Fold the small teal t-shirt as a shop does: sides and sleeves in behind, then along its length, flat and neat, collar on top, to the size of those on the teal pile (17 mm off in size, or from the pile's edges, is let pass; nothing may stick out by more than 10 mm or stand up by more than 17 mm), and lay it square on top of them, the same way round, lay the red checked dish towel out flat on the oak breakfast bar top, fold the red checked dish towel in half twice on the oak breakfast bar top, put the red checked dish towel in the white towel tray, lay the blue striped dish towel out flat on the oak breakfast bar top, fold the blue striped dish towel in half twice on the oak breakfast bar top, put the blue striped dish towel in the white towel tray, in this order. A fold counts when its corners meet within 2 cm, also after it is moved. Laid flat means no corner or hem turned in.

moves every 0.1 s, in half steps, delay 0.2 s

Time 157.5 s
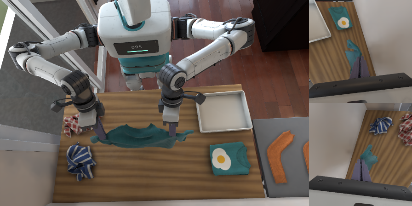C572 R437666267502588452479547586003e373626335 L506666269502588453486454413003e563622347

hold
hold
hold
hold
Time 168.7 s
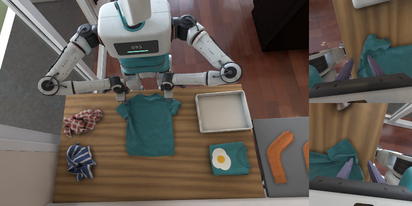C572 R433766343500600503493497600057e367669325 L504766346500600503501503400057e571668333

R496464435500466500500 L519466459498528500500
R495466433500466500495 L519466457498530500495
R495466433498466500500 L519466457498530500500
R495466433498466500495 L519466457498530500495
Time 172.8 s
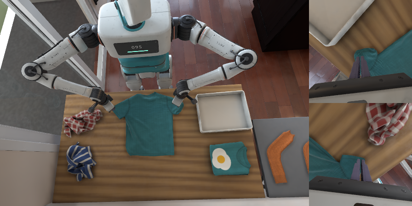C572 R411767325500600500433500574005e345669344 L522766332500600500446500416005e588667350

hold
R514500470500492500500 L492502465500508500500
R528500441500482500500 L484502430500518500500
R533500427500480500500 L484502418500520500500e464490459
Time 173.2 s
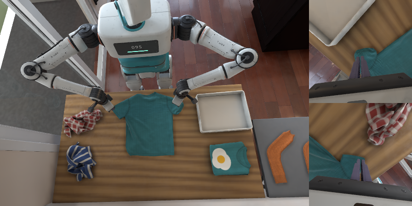C572 R411766324500600500432500574005e344669344 L522765331500600500445500416005e588667350

R531500429500480500500 L484500420500520500500
R532498431500480500500 L485498421500520500500
R532500431500480500500 L485500421498520500500
R534500431498480498500 L484502420498520500500
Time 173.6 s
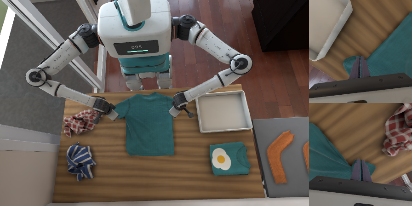C572 R418766308500600501422499562005e353668335 L518765313500600501433501426005e581666342

R532500431498480498500 L484502420500518500500
R532500431500482500500e550500466 L485500421500518500500
R531500429500482500500 L484500420498520500500
R531498429498480500500 L486502419498520500500
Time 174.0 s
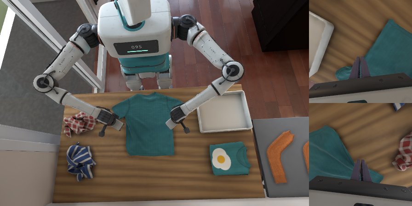C572 R426766291500600501412499548005e366669325 L514766293500600501422501438005e570668332

R530500432498480500500 L485502421498520500500
R532500431498480500500 L485500421498520500500
R532500431498480498500 L484500420498520500500
R531498429498480498500 L486500417498520498500
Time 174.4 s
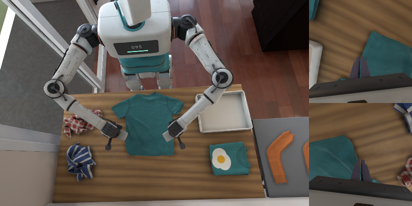C572 R433766276499600501406499534005e378671319 L511766276500600501413500451005e558671326

R529502436498482500500 L487504425498518498500
R518518461498490500500 L492518455498510500500
R505532487 L498532484
R500538498 L502538498
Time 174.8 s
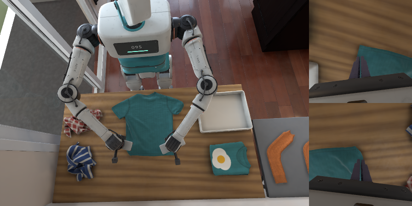C572 R439766263500600500403500523005e389674316 L507767261500600501408500462005e546675322

R498536498 L502536500
R489524496500500500500 L504524499
R478508495 L503508497
R472502494
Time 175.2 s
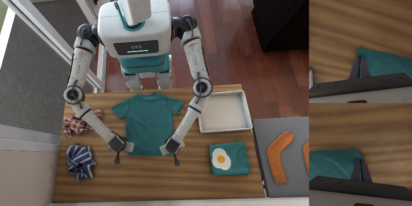C572 R438774263500600500403500522005e393679316 L508774261500600500408500462005e542681322

R472504494 L504504499
R472504492 L506504499
R472502492 L508504498
R472502494 L508504498
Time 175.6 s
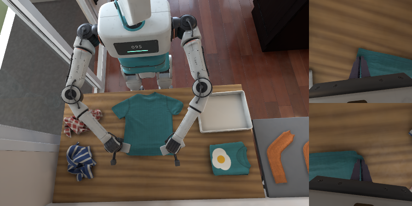C572 R433774261500600500402500522005e390680316 L508774260500600500408500462005e542681322

R474500494 L508502498
R485484495 L506488499
R495468497 L504470499
R502460500 L500460500
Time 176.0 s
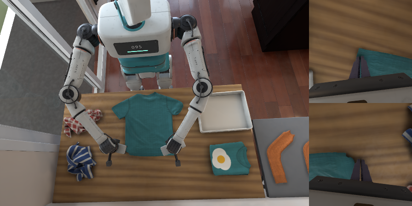C572 R427774260500600500403500522005e387680317 L509774260500600500408500462005e543681322

R500462502 L500462500e505474497
R500476500 L500478500e502478498
Le500492498
L500500500
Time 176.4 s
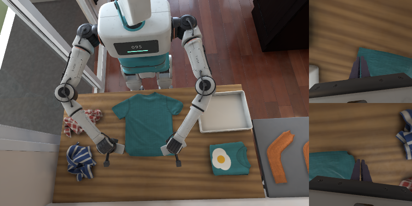C572 R427765260500600500403500522005e385675317 L509766260500600500408500462005e545675322

hold
R503500503500502500500 L500498500500502500505
R516500527500514500500 L498490502494508499500
R532500550500526502503e488484503 L497484507489516496510
R538500561502532502500e492484502 L496480509487518497500
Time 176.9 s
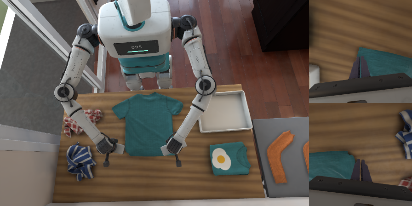C572 R428765260500600500403500523005e385675317 L509766260500600500407500462005e545675322

R538500561502534502504e496486501 L495480507487518497505
R538502559502536502500e500488500 L498480509487518497500
R538502561502534502500 L496480509487518497505
R538500561502534502500 L495480507487518499500
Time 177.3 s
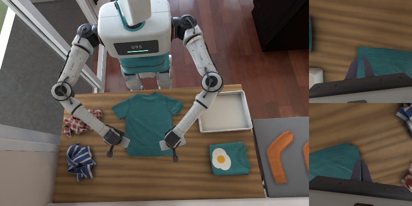C572 R436766274499600501412498547009e383671317 L508761262502599489403499476020e553669324

R538500561504534499500 L495482507489518498505
R538500561504534499500 L497480507487516497500
R538500561502534502505 L496482509487516497500
R538500561502534502500 L497488505
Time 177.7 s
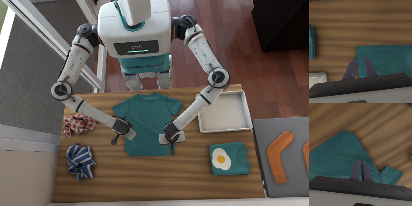C572 R444766286498600503425497566009e384670317 L507757263501598480401499488030e557665326

R540500561502534502503
R538500559502534502500 L500502500500500500500
R538500559502534502500 L500502500
R538500561502534500500
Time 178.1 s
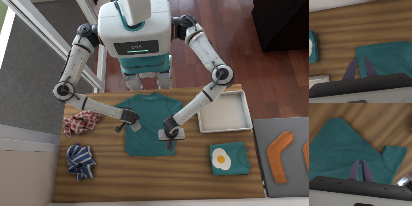C572 R453766299498600504445495583014e387670316 L507755264501597474400500496030e560663327

R538502561502534500500e529496493
R538502561502534502500e532496495
R538500561502534502500
R538498561502534502500 L500498500
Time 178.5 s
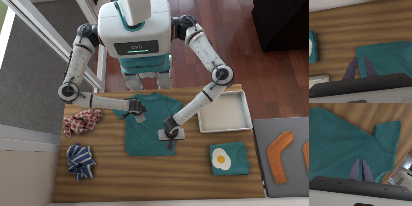C572 R463766314499600506471494596012e395669315 L507755264501597474400500496030e560663327

R537502555502532502500
R522518534502520500503
R507532511
R500538500
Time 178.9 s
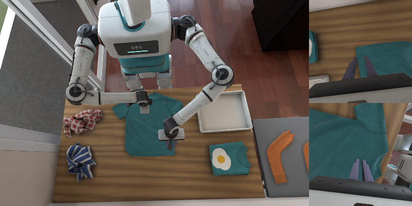C572 R470766326499600507493493599012e401671314 L507755264501597474400500496030e560663327

R500536500500500500520
R500524508496500501500
R499508515494498499518
R497504521496498499500
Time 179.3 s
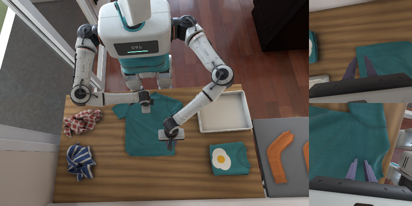C572 R471774327499600508496492600032e403676314 L507755264501597474400500496030e560663327

R496506519496498499518
R497504523
R497504521500500500518
R497504523500500502500
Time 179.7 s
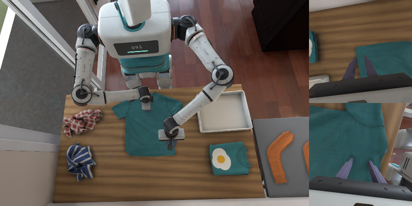C572 R471774331500600503495497600068e404675314 L507755264501597474400500496030e560663327

R497504521500500502518
R497504523
R496504519500500500518
R497504523
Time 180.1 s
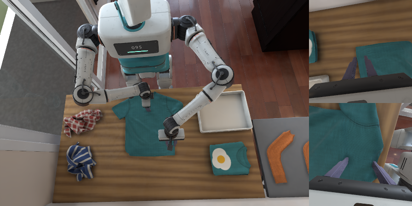C572 R471774336500600502495498600104e405675314 L507755264501597474400500496030e560663327

R498504519
R498502517
hold
hold
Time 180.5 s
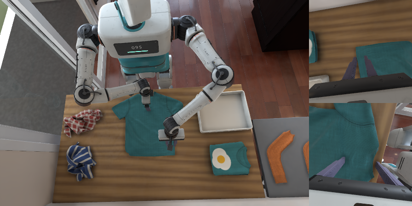C572 R470774340500600500495500600122e407676314 L507755264501597474400500496030e560663327

hold
R498486502
R498468502
R500460500
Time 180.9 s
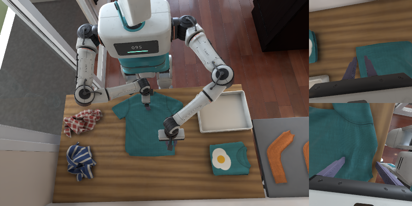C572 R470773341500600501495499600122e406675314 L507755264501597474400500496030e560663327

R502462498500496500488
R506470490500486500500
R510476481500476500476
R513480477500472500500e508476500
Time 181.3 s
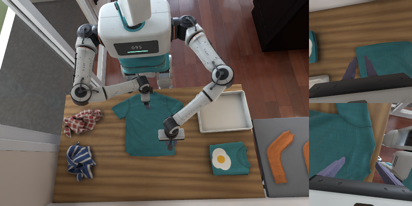C572 R471765340500600501490499600115e405670314 L507755264501597474400500496030e560663327

R515480476500472500488e510478500 Le498498498
R516482478500470500500
R514482479500470500488
R514480479498472500500
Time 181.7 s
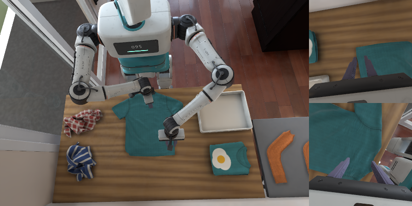C572 R473761335500600501471499596085e406667314 L507755264501597474400500496030e560663327

R514480479498472500488
R514480479500470500500
R513480477500470498488
R515480476500472498500
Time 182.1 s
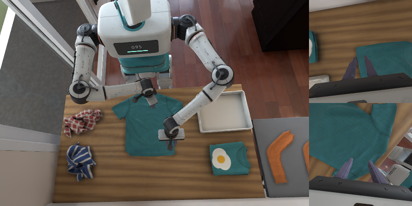C572 R477756330499600501448499585061e408664314 L507755264501597474400500496030e560663327

R514482479498474500500
R508490488498484500500
R503496495500494500500
hold
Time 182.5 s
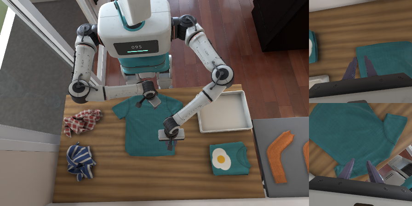C572 R479752326500600500434500575049e409662314 L507755264501597474400500496030e560663327

hold
B500500501
B500500510
B500500527
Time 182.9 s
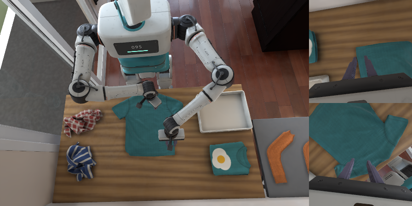C572 R480752325500600500433500574049e409662314 L507755264501597474400500496030e560663327

L504500501 B500500545
R502500502 B500500555
B500500556
B500500549
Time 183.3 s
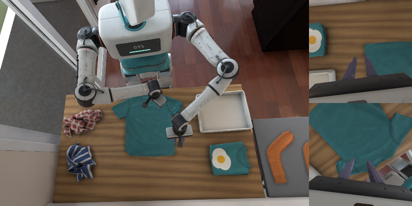C572 R487752327500600500426500567049e416662310 L521755269504597474401500486030e566663335

B500500535
B500500517
R498500498 L496500499
hold
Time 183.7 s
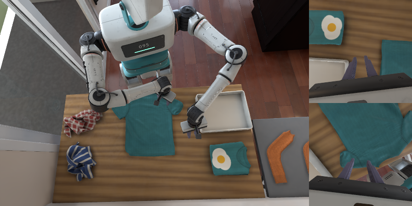C572 R498752331500600500418500557049e431662304 L539755278507597475404500473030e576663351

hold
L502500500
hold
hold
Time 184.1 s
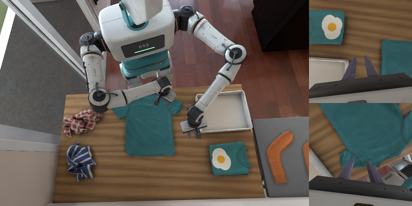C572 R498752331500600500418500557049e432662304 L539755278507597475404500473030e576663351

R518512500496486501497 L475510481498510500500
R539524500492472502494 L453522463498520500500
R547528498490466502500 L445526457498524500500
R544528496490466502495 L445524457496522499500
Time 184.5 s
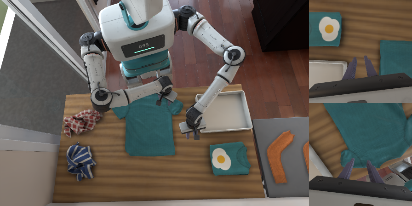C572 R501754331499600498414501550049e434663304 L535756275506596474402500478030e574664350

R545528498492466502500 L443524457496522499500
R545528498492466502496 L443524457496524501500
R544528496490468502500 L445524457496524501500
R545528498490468502497 L445524457496522499500
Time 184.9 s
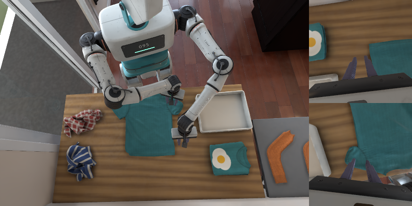C572 R511760330499600491403501526037e445666309 L522762265501596472400500496030e564670343

R545526500490466500500 L445524457496522499500
R541524499492468500500 L450522460496522501500
R524514499496482501500 L470514476
R508504498 L490504492
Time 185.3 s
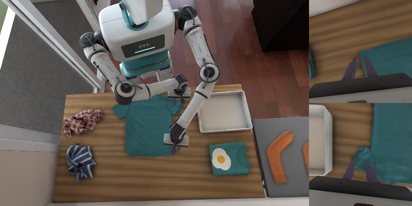C572 R522767330500599483400500498034e457671316 L509768255495595470401500515030e548679337

hold
hold
R500508500 L500506498
R500516498e493520497 L497514497
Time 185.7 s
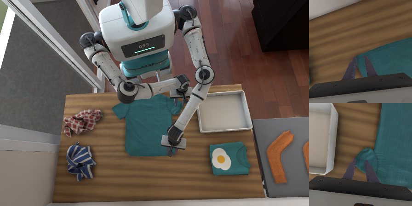C572 R523768330500599483400500496034e458672316 L508769254495595469401500516030e546680337

R498520498e493528497 L495516495500502500500
R498520498e496524499 L497514495
R498518498e498518500 L497516497
R497516497500500500493 L497514497500500500494
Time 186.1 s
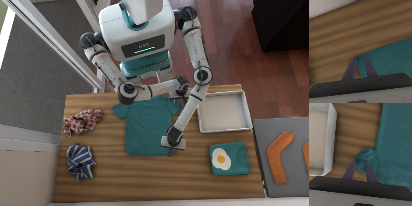C572 R522772329500599483400500496034e457677316 L507772253494595469401500517030e544682336

R496510499 L495508497
R496504499500500500490 L496502499500498500490
R496504499498500500492 L496504501500500500490
R493502497498500500490 L496504501500500500490
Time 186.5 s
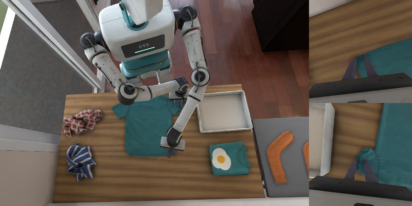C572 R522774329501599483400500496024e457678316 L506773253495595469401500517030e542684336

L496502501500500500490
R494504499500500500493 L496502501500500500493
hold
R494504501 L498504500502500500495
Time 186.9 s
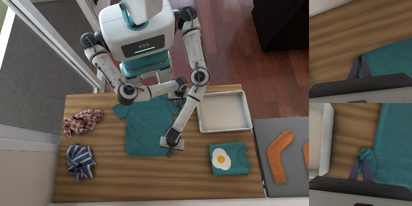C572 R521774329501598482400500496005e456678316 L505773253495595469401500517005e541684336

R494504499 L496504501
R494504499 L494502501500500500500
hold
hold
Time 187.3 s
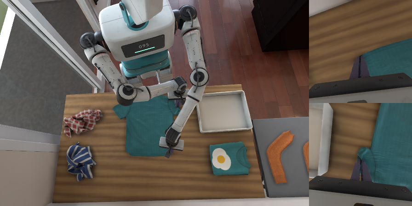C572 R520774329501598482400500496005e455677315 L505773253495595470401500517003e541684336

hold
R485484499502500502500 L496496501
R473464500504500501500 L492490500
R471454498 L489484498
R471452498502500502500 L489482498
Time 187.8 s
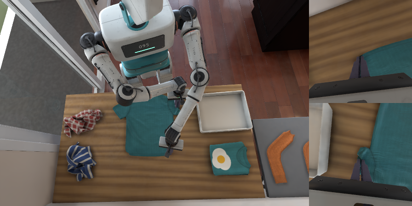C572 R518772329500598483400500496005e454676314 L504773253495595470401500517003e541683336

R471452500504500501500 L490482500
R471456498 L490484500
R463466498503500497500 L487488499
R454474498505500493500 L485492497
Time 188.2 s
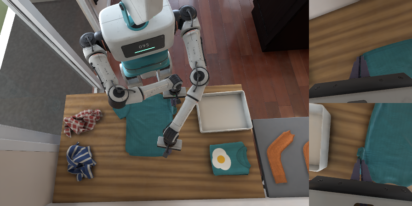C572 R512762329501599485400500496005e447669309 L502770253495595470401500517003e540681336

R450480497507500492500 L485494497
R450480497507500492500 L485494499
R451480499507500492500 L485494499
R451484499505500493500 L485494499
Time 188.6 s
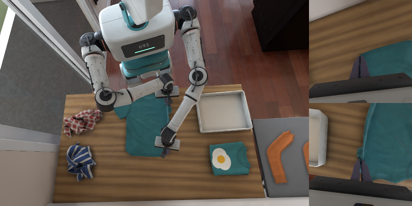C572 R502755328505599488400505496005e435665304 L499767253495595470401500517003e538680335

R456502497504500491500 L485498499500500498500
R462522496506498488500 L488504501
R463530498506498490500 L490508500499500496500
R465530498506500490500 L491506498
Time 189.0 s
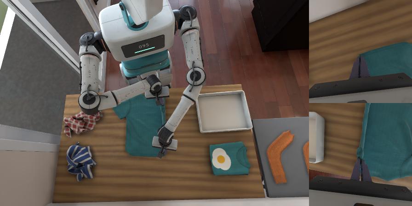C572 R492753328513599492401512496005e419663301 L496766253495595469401500517003e536680335

R465530498506500488500 L492504500500500498500
R465530498506500488500 L492506500499500496500
R467528499504498491500 L492506500
R471526500502498491500 L492506500499500496500
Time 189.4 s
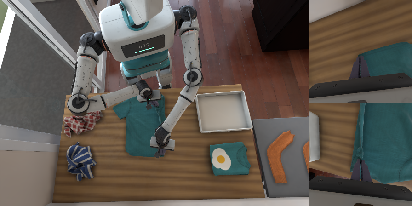C572 R484759327521598496402521496005e405669301 L493768253497595469401502517003e533681335

R471524500502500491500 L492508500
R473524498504500491500 L492508500500500498500
R473524498504498491500 L492508500499500496500
R475522497503500493500 L492506500
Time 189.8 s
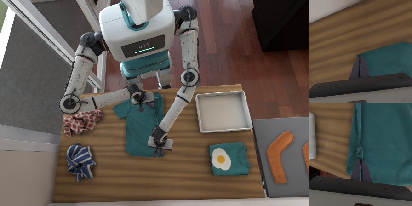C572 R476766327529596499404529496005e389674304 L491769252500595469401505516003e529682335

R484514500501500496500
hold
L500500500
hold
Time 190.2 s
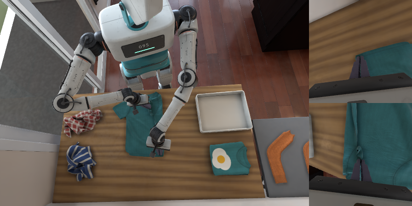C572 R472770327534594501406534496005e383676306 L490770252501595468402507516003e527683335

hold
R491504498 L496502499
R485506497 L494504499
R481508498 L494506499
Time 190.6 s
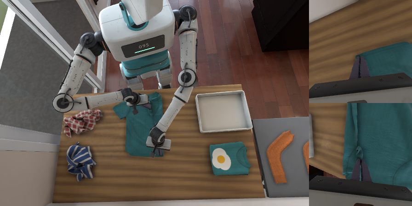C572 R471770327534594501406534495005e382676307 L490770252501595468402507516003e526683335

R483506498 L496506499500500500510
R489504498501500504500e503488497 L496504501500500500504
R494502499500500510507e525490490 L496502501500500502507
R496502499499500513500 L498502498
